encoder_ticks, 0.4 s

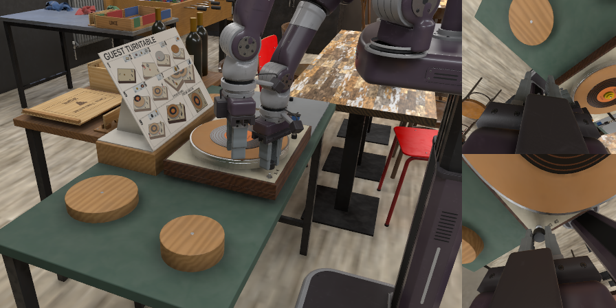R joints -60 71 21 52 0 35 86, 312 238 95, 0 0 -100, -43 -90 0, 25. L joints 40 28 39 93 2 20 -7, 340 422 211, 1 0 -100, 56 -83 1, 32. Torso joints 894. Base. Camera 73 1175 608, 31 -83 -46, -93 -36 2
1370,2854,2292,2642,2043,2449,3022,25,2504,2366,2496,3101,2066,2272,1964,32,894,0,0,2048

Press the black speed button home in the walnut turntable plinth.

1368,2861,2290,2638,2042,2448,3023,15,2504,2367,2496,3100,2066,2273,1963,32,894,0,0,2048
